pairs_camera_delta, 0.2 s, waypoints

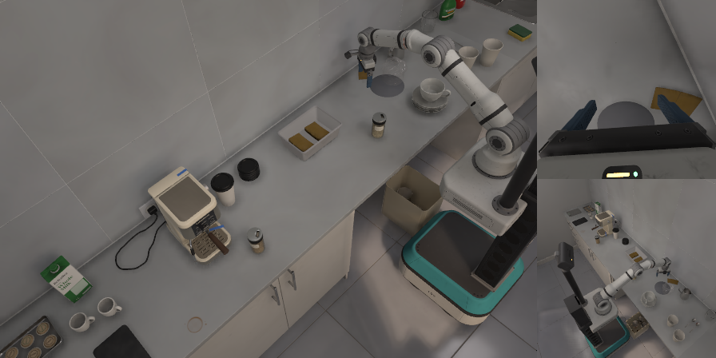R 461 -488 2133, 11 61 79, -19 -76 62, 110. Base. Camera 1534, -11 -59 -80

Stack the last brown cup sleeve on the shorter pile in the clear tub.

position x=+16 y=-13 z=+12 rotation rx=+1.0 ry=+2.6 rz=+3.6 | base forward=+0 left=+0 turn_left=+0.0
